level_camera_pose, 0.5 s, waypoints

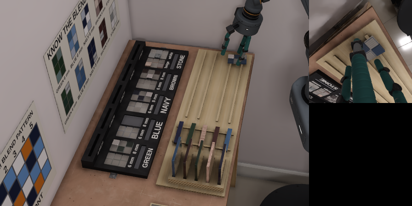R 236 1268 1548, -25 97 4, 95 25 -17, 70. Base. Camera 1309, -4 70 71, 100 6 0
R559817637475597504595525483070 B500500500

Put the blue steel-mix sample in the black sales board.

R559817637475597504595525483054
